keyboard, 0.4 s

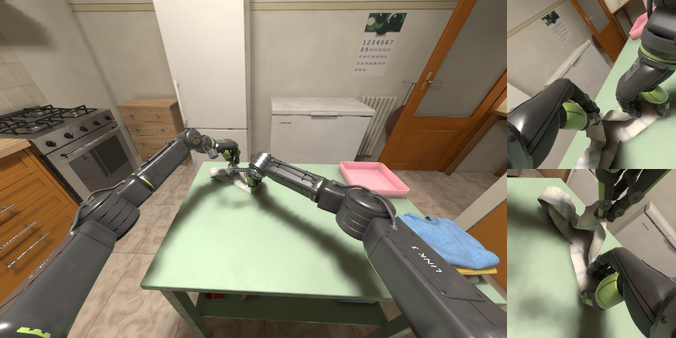R -8 494 547, 0 100 2, -17 -2 98, 30, tips 15 24 124, 21 69 125, 4 69 125, -13 70 122, -28 72 110. L -76 394 603, 26 94 23, -70 35 -62, 0, tips 15 -39 125, 22 -51 126, 7 -50 126, -13 -47 122, -28 -49 109. Base. Camera 1309, 0 58 81, 100 0 0

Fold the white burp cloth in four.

R> f1 x30 thumb 4 38 -16 index -1 -22 -8 middle 1 -14 -4 ring 0 -6 0 little 0 -5 0
